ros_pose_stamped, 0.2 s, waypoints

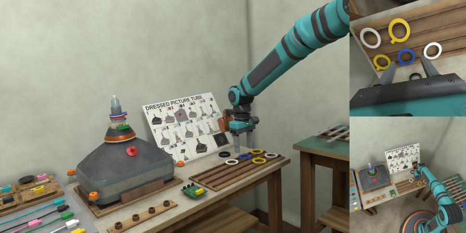R 629 -30 53, 0 1 -100, -14 99 1, 65. Camera -206 680 433, 88 -43 -20, -45 -89 -10
pose: {position: {x: 0.6292, y: -0.0296, z: 0.0529}, orientation: {x: -0.072, y: 0.997, z: 0.004, w: 0.000}}
gripper: {position: 0.0648}

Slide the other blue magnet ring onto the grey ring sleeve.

pose: {position: {x: 0.6283, y: -0.0345, z: 0.0452}, orientation: {x: -0.074, y: 0.997, z: 0.002, w: -0.001}}
